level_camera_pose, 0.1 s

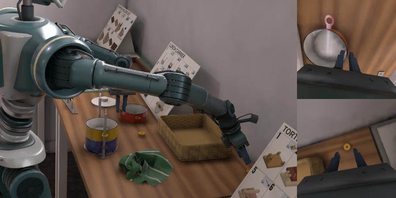R 394 748 1470, 49 86 11, 23 0 -97, 42. L -60 769 1883, -1 100 -1, -97 -1 -26, 16. Base. Camera 1668, 3 35 93, 100 -8 0
R599687618549586511523500403042 L485692721499600499403499474016 B500500500

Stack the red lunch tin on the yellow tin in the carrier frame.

L485695721500600500403500474016
